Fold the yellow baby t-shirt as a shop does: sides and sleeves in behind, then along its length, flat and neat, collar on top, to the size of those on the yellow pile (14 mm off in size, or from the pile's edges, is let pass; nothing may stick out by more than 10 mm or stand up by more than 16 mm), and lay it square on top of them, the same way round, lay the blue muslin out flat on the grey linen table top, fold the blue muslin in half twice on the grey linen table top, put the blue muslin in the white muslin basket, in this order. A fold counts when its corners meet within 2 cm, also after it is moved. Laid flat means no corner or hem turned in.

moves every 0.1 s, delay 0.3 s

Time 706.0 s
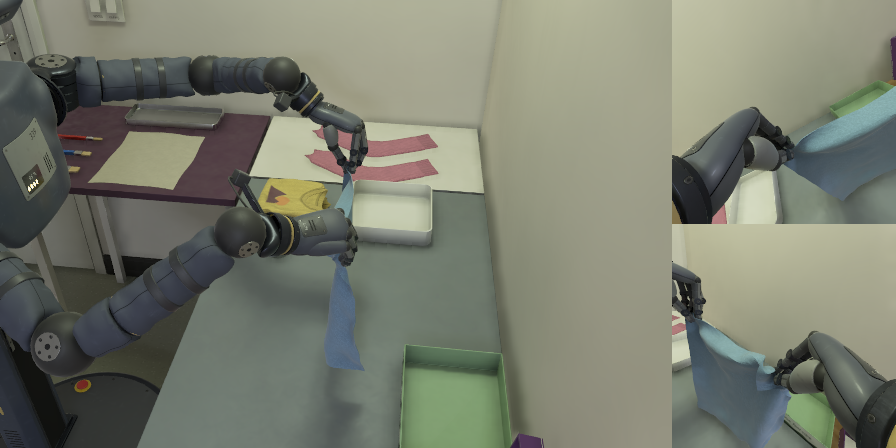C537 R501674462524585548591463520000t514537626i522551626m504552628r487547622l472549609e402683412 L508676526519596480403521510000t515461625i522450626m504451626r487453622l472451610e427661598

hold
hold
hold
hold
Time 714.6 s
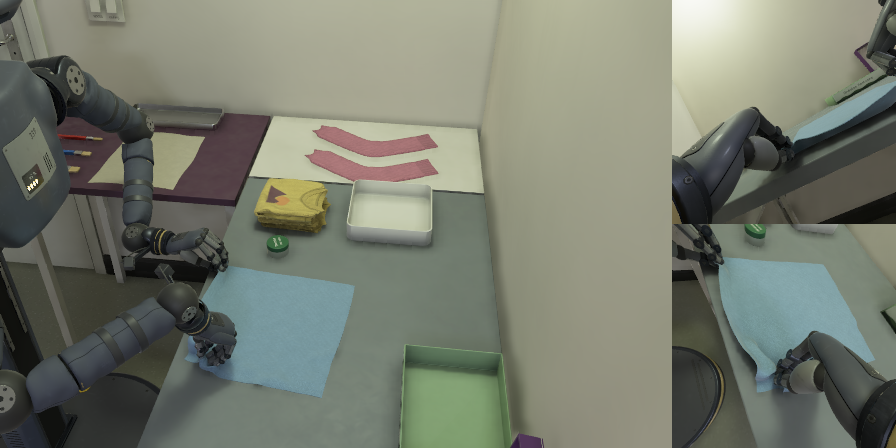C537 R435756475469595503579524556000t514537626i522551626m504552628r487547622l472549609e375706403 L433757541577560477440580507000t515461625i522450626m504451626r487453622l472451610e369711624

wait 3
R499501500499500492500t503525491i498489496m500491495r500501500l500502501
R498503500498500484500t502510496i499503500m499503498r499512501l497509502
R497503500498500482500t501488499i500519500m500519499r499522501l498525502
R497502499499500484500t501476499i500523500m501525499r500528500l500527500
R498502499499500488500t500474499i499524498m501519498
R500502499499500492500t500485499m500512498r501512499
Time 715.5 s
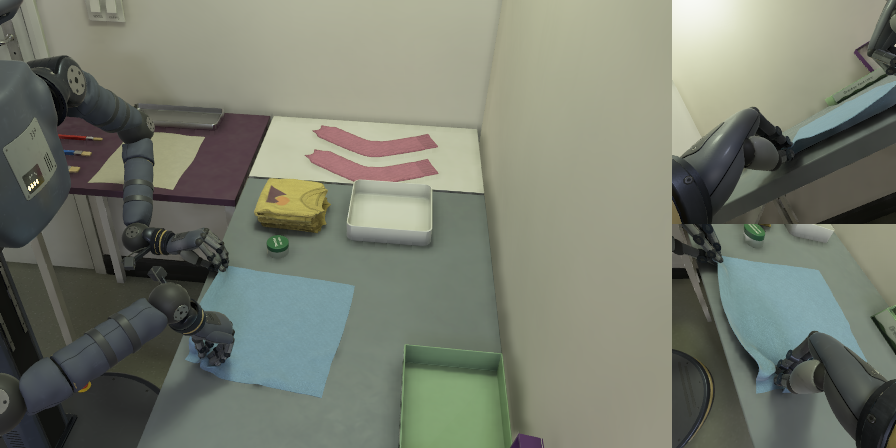C537 R435757475480598502582516556000t514538626i522552626m503553627r487550622l471552610e371707401 L433757541577560477440580507000t515461625i522450626m504451626r487453622l472451610e369711624

R501501499m500505499r501505499l502505499
R501500498500500499500
R502500497
R502500497l500501500
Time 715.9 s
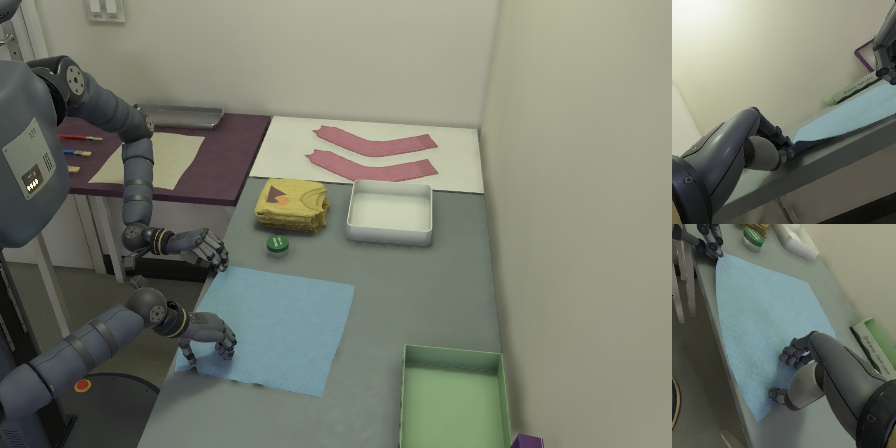C537 R435758475499600500583501556047t515515624i521578625m504577625r487578622l471578610e364708399 L433757541577560477440580507000t515461625i522450626m504451626r487453622l472451610e369711624

R502500497
R502500498
R502500498
R502500498
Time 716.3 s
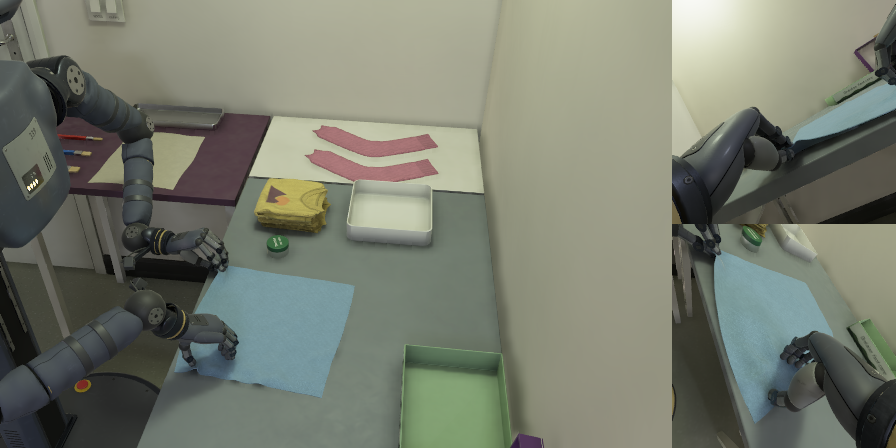C537 R436758474500600500583500556051t515514624i521580625m504579625r488580621l473582609e364708399 L433757541577560477440580507000t515461625i522450626m504451626r487453622l472451610e369711624

R501500498
R501500498
R501500498
hold
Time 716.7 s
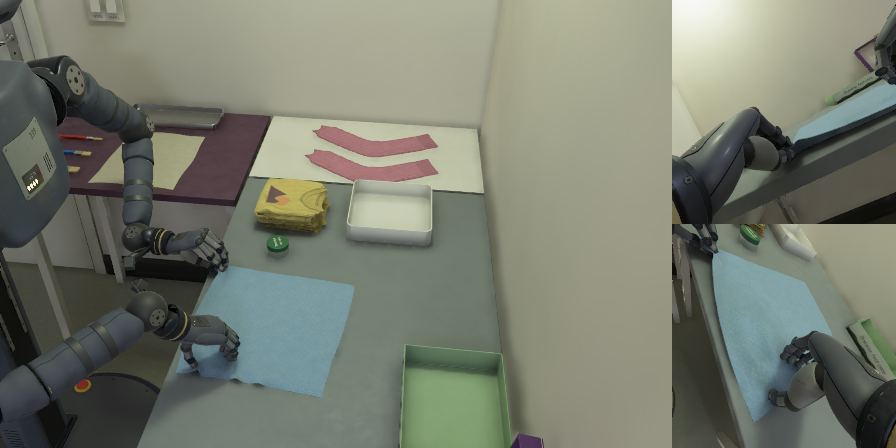C537 R437758473500600500583500556051t515514624i521580625m504579625r488580621l473582609e364707398 L433757541577560477440580507000t515461625i522450626m504451626r487453622l472451610e369711624

R500497499500500499500
R500494500500500498500
R499489500499503495500
R497484500499506492500
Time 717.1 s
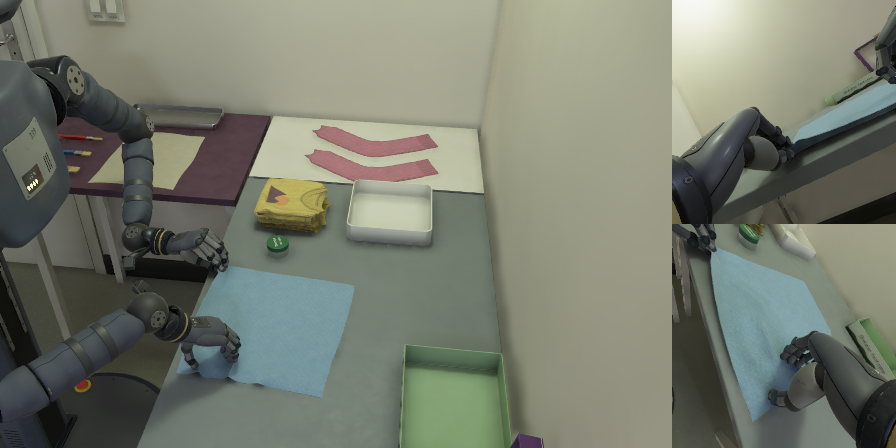C537 R437758472500600500583500556051t515514624i521580625m504579625r488580621l473582609e364707398 L433757541577560477440580507000t515461625i522450626m504451626r487453622l472451610e369711624

R496479500499506489500
R495477500499506487500 L500500500
R494477499500507486500
R493479499500506487500
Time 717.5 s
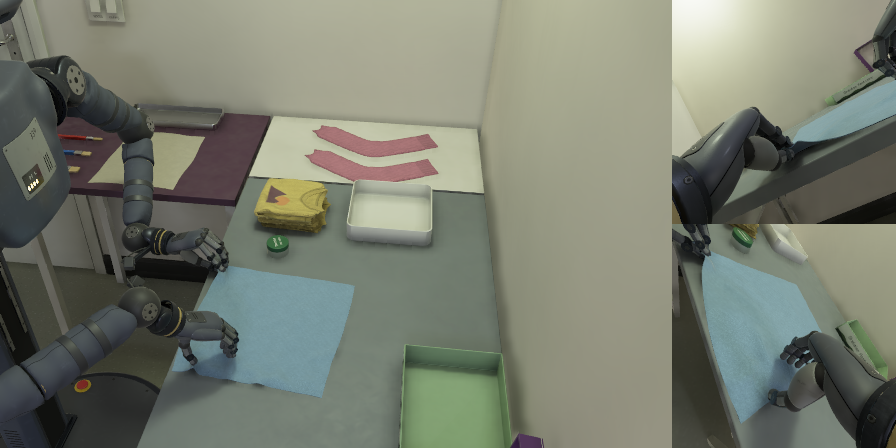C537 R437753472508600499585494552051t515514624i521580625m504580625r488580621l473582609e362707397 L433757541577560477440580507000t515461625i522450626m504451626r487453622l472451610e369711624

R496487500500504492500
hold
hold
hold
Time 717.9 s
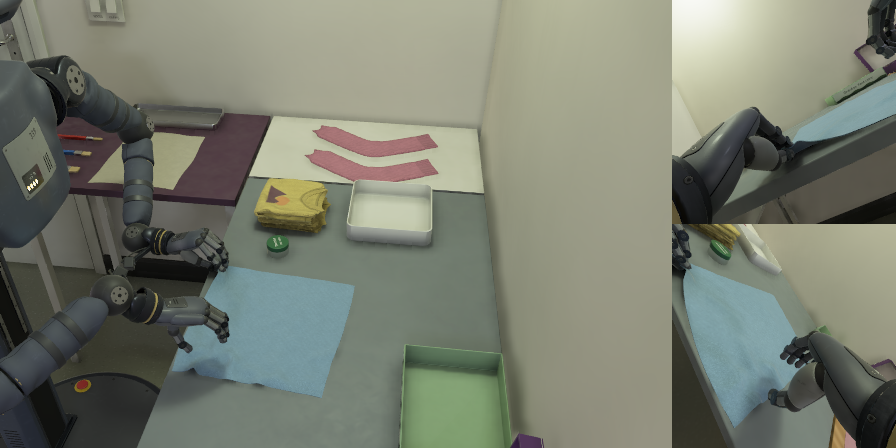C537 R435743472527596497587477544051t515514624i521580625m504580625r488580621l473582609e354709397 L433757541577560477440580507000t515461625i522450626m504451626r487453622l472451610e369711624

hold
L501499500500499499500t502481493i498509497m500505498r500499500l500499500
L502498500t501495497i499496500m500493500r499488502l496490502
L502498500501500500500t500517500i500480502m500473502r498472502l497474502
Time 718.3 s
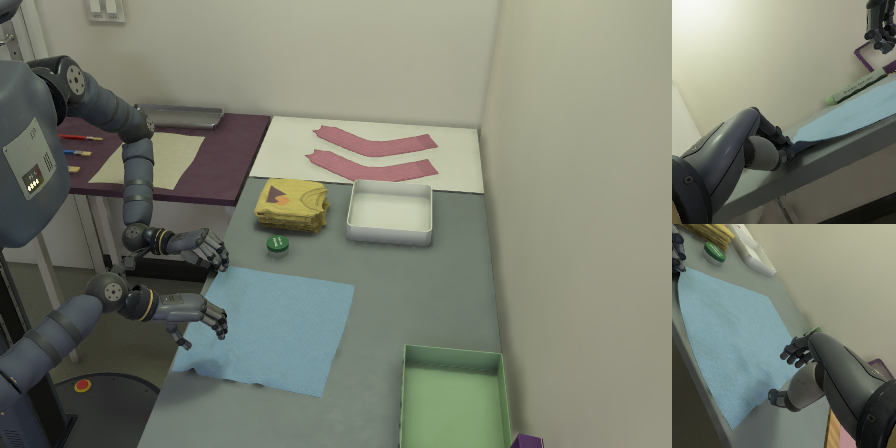C537 R435742472529596497587475542051t515514624i521580625m504580625r488580621l473582609e353710397 L433757541577560477440580507000t515461625i522450626m504451626r487453622l472451610e369711624

L501497500502501500500t500530500i500467500m500469501r500468500l501467500
L500497500502501499500t500530500i500470498m501473499r501479499l503475498
L498498500502501500500t500521499i500482498r502490498
L496500500502502501500t500520499i500494499r501494499l502495498
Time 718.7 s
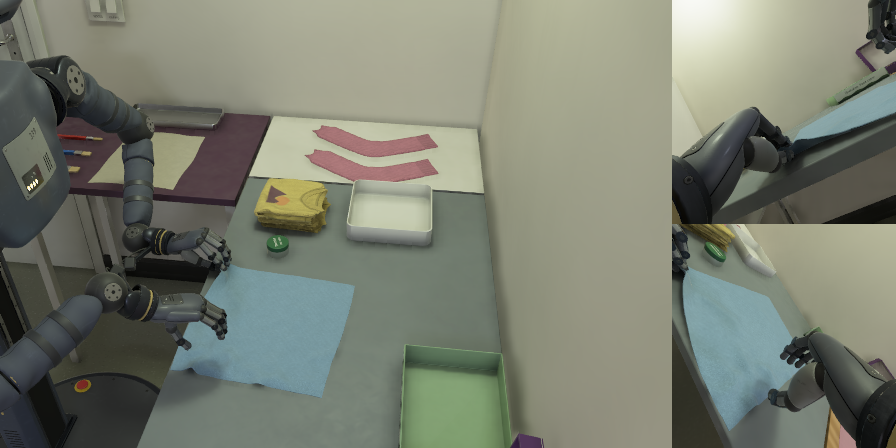C537 R435742472529596497587475542051t515514624i521580625m504580625r488580621l473582609e353710397 L433756541577559478440580507004t515462624i521445627m503442626r486440624l469440612e369711624

L494500501502502502500t499520500
R500500500 L493500501502502502500t499520500
L491501501502502503500t499520499l500499500
L490501501503501504500t499519499
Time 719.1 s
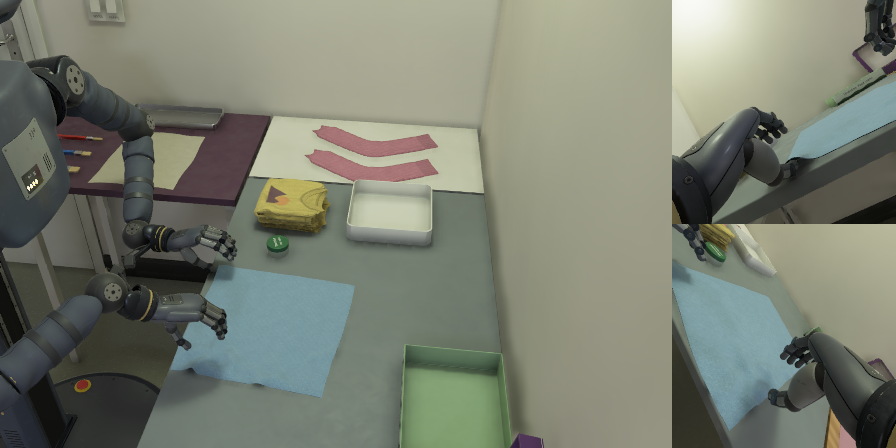C537 R435742472529596497587475542051t515514624i521580625m504580625r488580621l473582609e353710397 L433754541578559478441580510050t516481623i521416625m504416625r487418622l472415610e370710625

L489501501503501504500t499518499
L489500501502502505500t499517499
L489499501502502505500
L491495500502502504500t500499500
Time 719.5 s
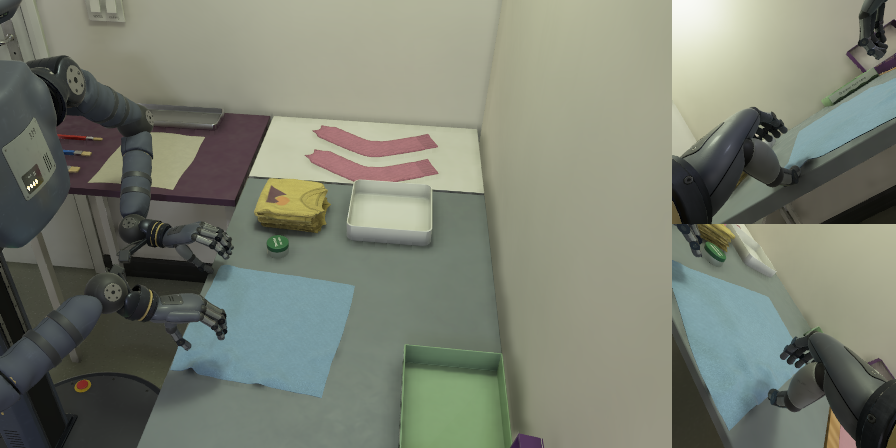C537 R435742472529596497587475542051t515514624i521580625m504580625r488580621l473582609e353710397 L430753541575563479439578514058t516489624i521416625m504415625r487415622l473413609e369707627

L492493500502502504500t500489501
L494491499502502504500t500488501
L496491499502501504500e505492505
L499490500502500504500e505493504
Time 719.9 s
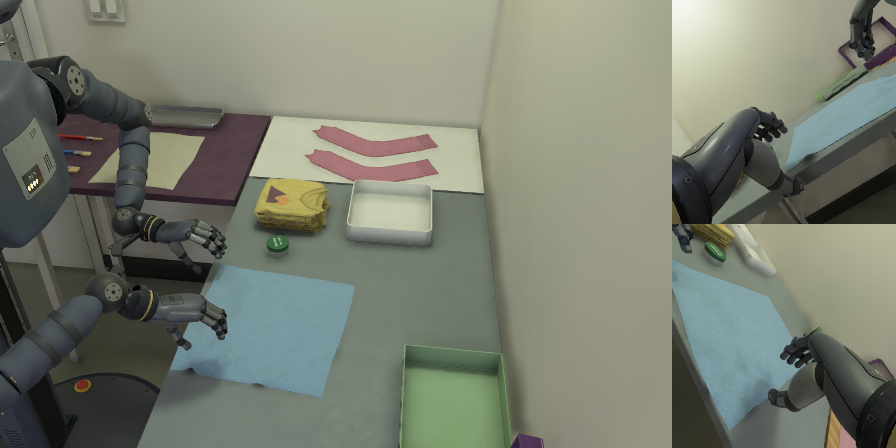C537 R435742472529596497587475542051t515514624i521580625m504580625r488580621l473582609e353710397 L426752541570568479434573518073t515503623i521416625m504415625r487415622l473413609e368705630

L501490500501500504500
L500493499500500504500
L501495499
L501497500500500501500
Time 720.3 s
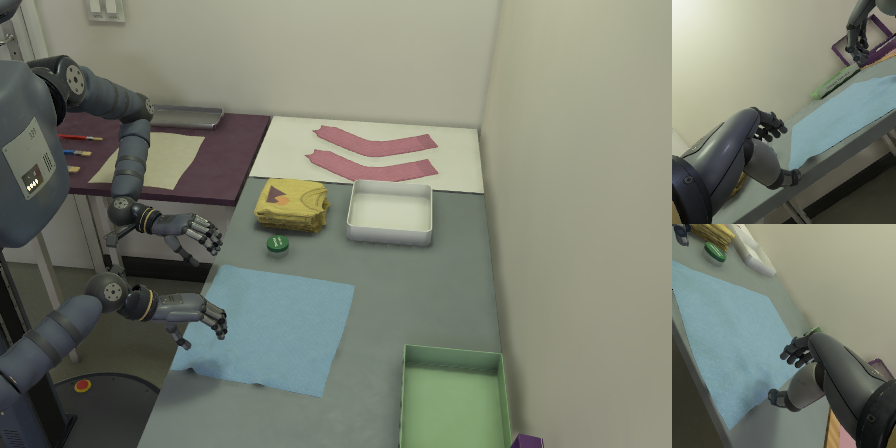C537 R435742472529596497587475542051t515514624i521580625m504580625r488580621l473582609e353710397 L424748541565573480430568521061t515492624i521416625m504415625r487415622l473413609e369702632

hold
L500500500
hold
hold
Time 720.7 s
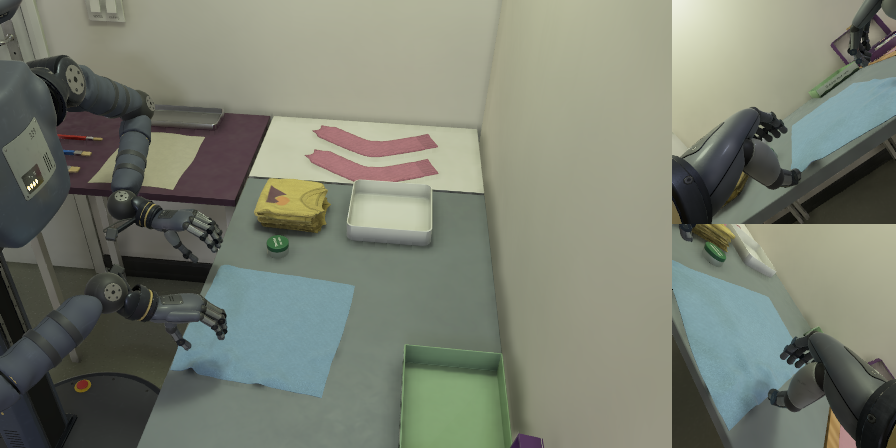C537 R435742472529596497587475542051t515514624i521580625m504580625r488580621l473582609e353710397 L424746541562576480427565521061t515491624i521416625m504415625r487415622l473413609e369700633

R499500499500501501500
R499500499501503502500
R498501500502505503500
R497502500502507504500
R497504499502508506500
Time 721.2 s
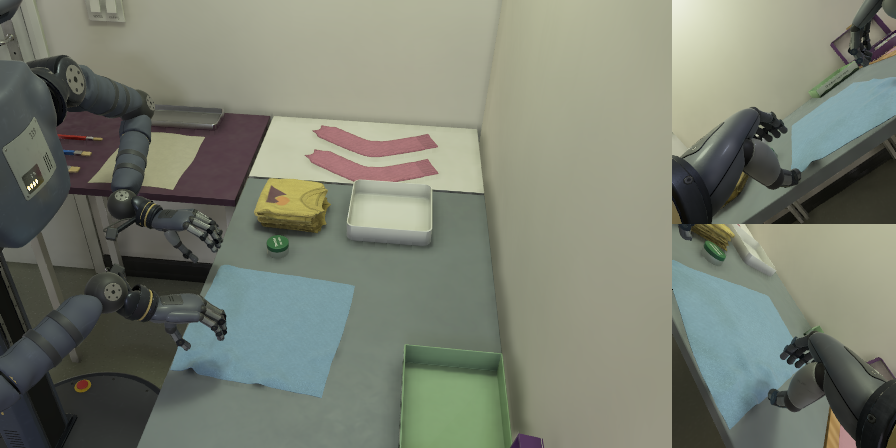C537 R435742471528596497588476541051t515514624i521580625m504580625r488580621l473582609e353710397 L424746541562576480427565521061t515491624i521416625m504415625r487415622l473413609e369700633

R497505499502509506500e504505506
R497507499502509506500
R497509499502509507500
R497511498502510507500
